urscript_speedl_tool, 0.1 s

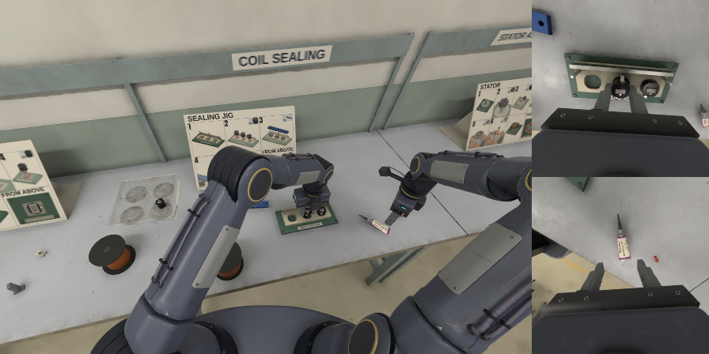R 412 635 392, 0 100 0, 60 0 80, 60. L 149 694 440, 1 100 0, 98 -1 21, 31. Base. Head 0 49. Camera 742, 0 75 66, 100 0 0

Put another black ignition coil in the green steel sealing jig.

speedl(in_tool([0.000, 0.000, 0.000, 0.00, 0.00, 0.00]), a=5) # right
rq_move(115) # right
speedl(in_tool([0.000, 0.001, 0.012, 0.00, 0.00, 0.00]), a=5) # left
rq_move(190) # left
set_base([0.000, 0.000, 0.00])
set_head([0.00, 0.00])
